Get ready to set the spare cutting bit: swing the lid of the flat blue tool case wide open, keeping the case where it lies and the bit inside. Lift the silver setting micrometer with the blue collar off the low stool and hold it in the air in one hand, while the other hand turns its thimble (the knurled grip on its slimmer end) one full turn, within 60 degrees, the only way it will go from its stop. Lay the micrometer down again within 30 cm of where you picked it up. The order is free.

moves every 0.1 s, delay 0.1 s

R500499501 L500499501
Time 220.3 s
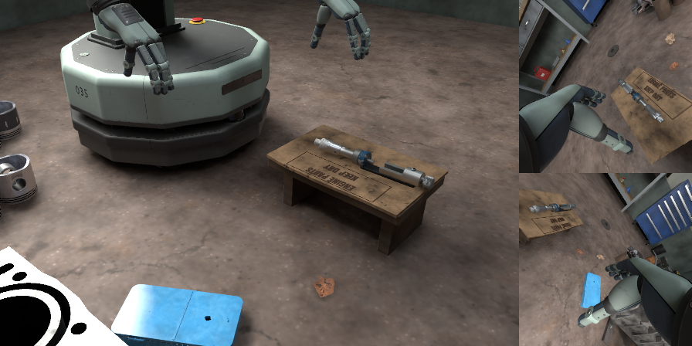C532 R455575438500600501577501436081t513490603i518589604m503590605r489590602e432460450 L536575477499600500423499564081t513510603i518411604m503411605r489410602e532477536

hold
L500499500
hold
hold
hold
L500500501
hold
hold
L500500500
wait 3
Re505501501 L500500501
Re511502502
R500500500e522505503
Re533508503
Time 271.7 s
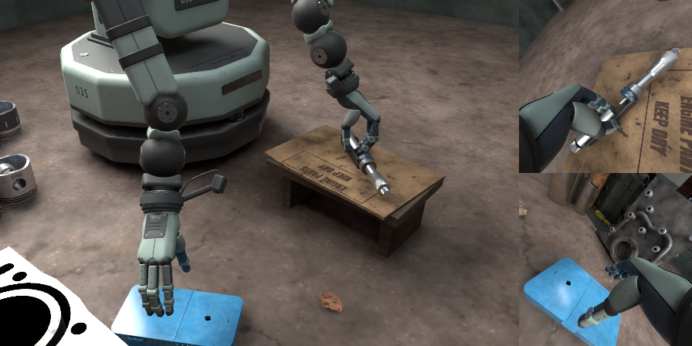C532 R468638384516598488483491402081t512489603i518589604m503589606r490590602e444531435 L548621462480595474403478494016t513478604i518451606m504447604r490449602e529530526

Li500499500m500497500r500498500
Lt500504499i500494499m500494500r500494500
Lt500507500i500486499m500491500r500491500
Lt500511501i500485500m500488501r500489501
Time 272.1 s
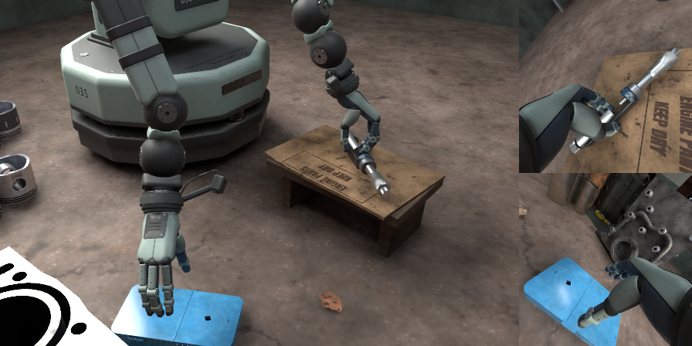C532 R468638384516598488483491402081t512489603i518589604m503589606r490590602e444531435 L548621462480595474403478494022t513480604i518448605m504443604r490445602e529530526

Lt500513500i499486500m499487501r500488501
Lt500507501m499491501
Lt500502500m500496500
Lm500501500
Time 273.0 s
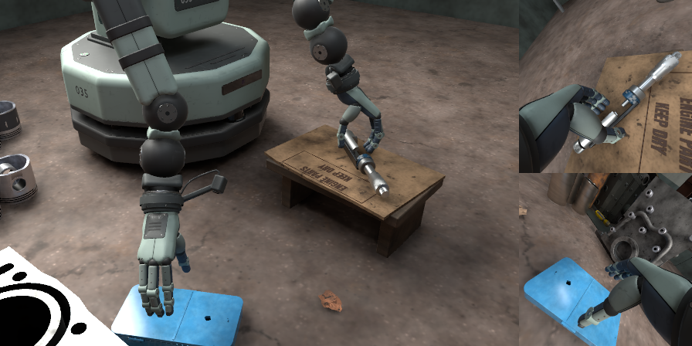C532 R468638384516598488483491402081t512489603i518589604m503589606r490590602e444531435 L548618462480595474403478494047t513491604i517431605m503431605r490431603e529528527

L501468502
L500485501
L500497501
hold
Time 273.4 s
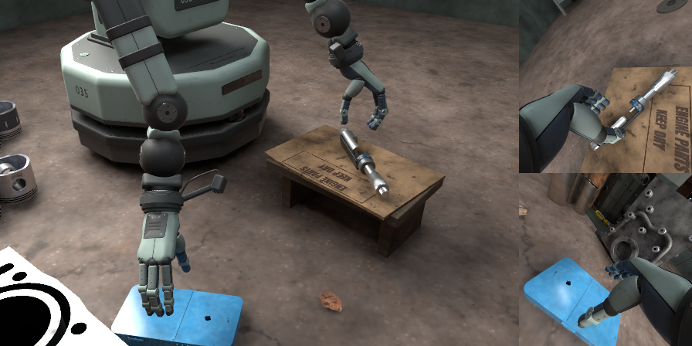C532 R468638384516598488483491402081t512489603i518589604m503589606r490590602e444531435 L548607463480595474403478494047t513491604i517431605m503431605r490431603e529520530

hold
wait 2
Rt501497499i500505498m500503499
Rt501490495i500512493m500509495r500504498
Rt500484490i500519488m500513492r500508495
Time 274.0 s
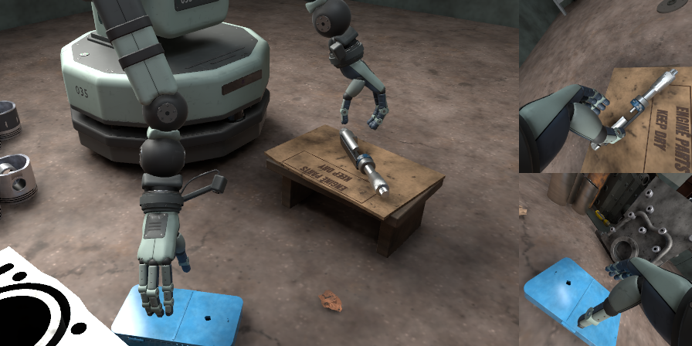C532 R468638384516598488483491402081t513486602i518593603m503592604r490591602e444531435 L549607463480595474403478494047t513491604i517431605m503431605r490431603e529520530

Rt499484488i500517487m500518487r500516489
Rt500488490r500517488
Ri500506493m500509493r500512491
Rr500506495
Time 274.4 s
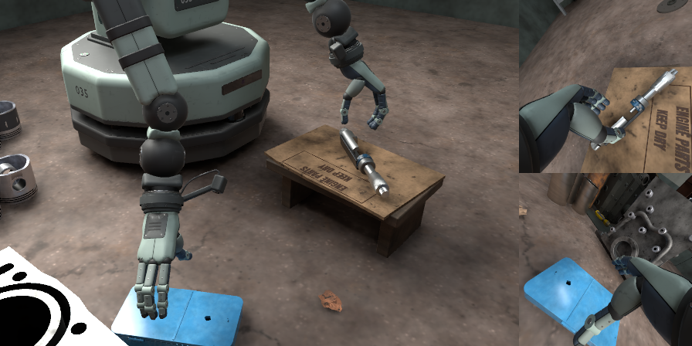C532 R468638384516598488483491402081t512470591i518608592m503609593r490607591e444531435 L549607463480595474403478494047t513491604i517431605m503431605r490431603e529520530

Ri500501499
R500500500t500502501i500497502m500497502r500498502 L500497502
R500507500t500501501i500499501m500499501 L501488511
R500514499t500504503i500497502m500498501r500498502 L504478521
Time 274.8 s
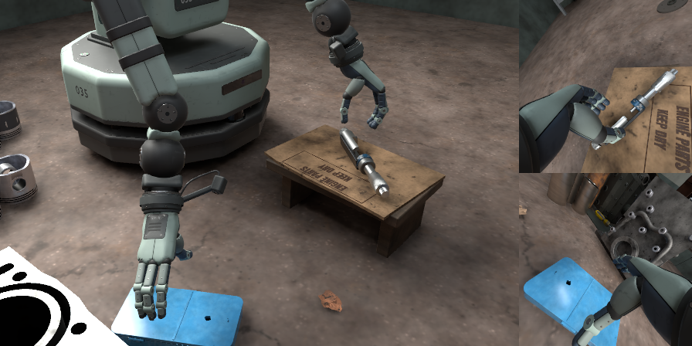C532 R468640384516598488483491402081t513470590i518608591m503609592r490609590e445532435 L549605465480595474403478494047t513491604i517431605m503431605r490431603e530518532

R500519499t500502502m500499501 L506471531500502499500
R500523499i500499501 L506469538501505498500
R500522499t500499500m500499501 L506473543503510497500
R499520499t499500500 L507478547504514495500
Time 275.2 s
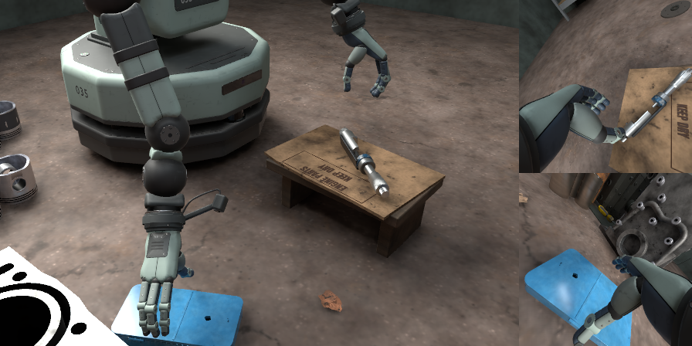C532 R468648383515598488483491402081t513472592i518607592m503608593r490608591e446539435 L551594478481595476402481499047t513491604i517431605m503431605r490431603e535508542

R500514500t500503502i500497502m500498501 L507483549504517494500
R500509500t500501501i500498502m500498502r500497502 L507485550504518494500e513483551
R500504500t500504503i500495504m500495504r500493505 L507485551505519494500e512487554
R500501500500501500500t500500501i500493506m500492506r500490507 L507486550505519493500
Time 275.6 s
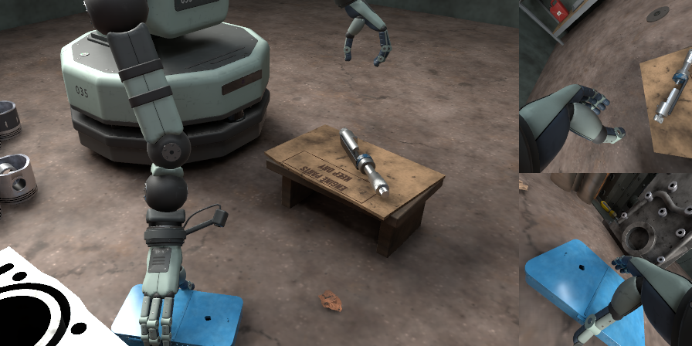C532 R468654383516598488483491402081t513472593i518605594m503605595r490606592e448546435 L555585503487598488404490527047t513491604i517431605m503431605r490431603e541496570

Rt500499499i500490507m500490507r500489507 L505489542504516494500
R499500500i500494504m500495504r500494504 L504492531503512496500
R496500500500501500500i500494503m500495503r500496502 L502495516
R492500499500502500500t500504503i500497501m500500499r500499500
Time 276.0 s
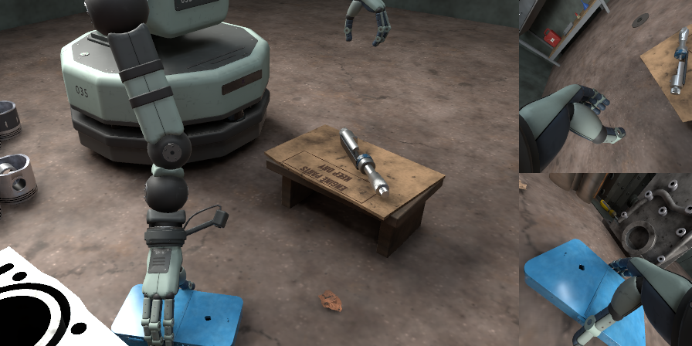C532 R468654383516598488482491402081t513471592i518597600m503597602r490597599e448546435 L557582517492599493410495544047t513491604i517431605m503431605r490431603e542494586

R485500498499505500500t499507505i500496501m500500499r500499500 L500500501
R479500497499507500500 L500500500500500500500
R474500496500509500500t497503502
R469500495500511501500t496502500i500494502m500498500 L500499500
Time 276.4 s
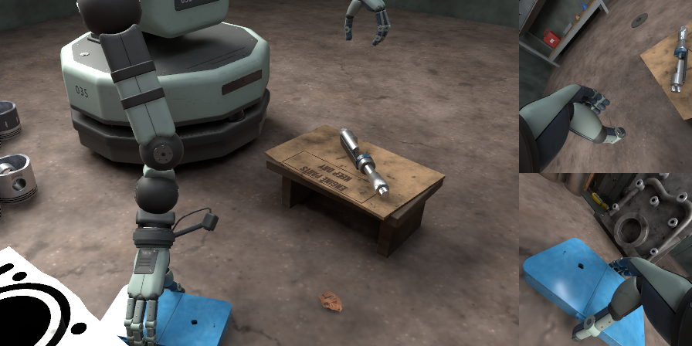C532 R461654382515598487474491404081t515477596i518598599m503598600r490598598e446546434 L557582517492599494410495544047t513491604i517431605m503431605r490431603e542494586

R466499494499512500500t496502500i499493503
R464499494499512500500t496502501m500497501r500497501
R464500493500512500500i499492503
R464500493500513500500
